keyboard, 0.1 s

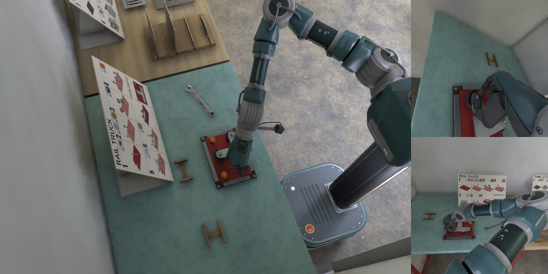R 125 1194 446, 0 100 0, -29 0 -96, 2, tips 18 34 106, 18 57 108, 6 45 63, -10 43 56, -22 42 51. Base. Camera 1245, 0 91 42, 100 0 0

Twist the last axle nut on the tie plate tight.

> w1 e7 x2
